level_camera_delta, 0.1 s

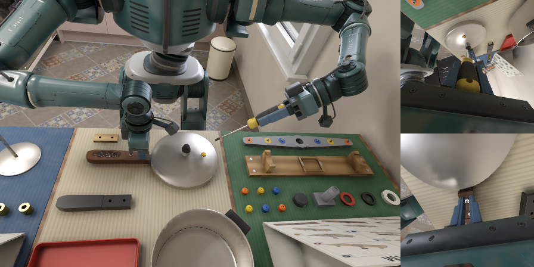R -95 550 387, 0 100 1, 8 1 -100, 10. L 216 393 412, -76 65 -7, -27 -41 -87, 31. Base. Camera 584, 10 75 65, 99 -13 0

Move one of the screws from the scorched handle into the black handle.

R500497501500500500490 L500500500500500500469 B500500500
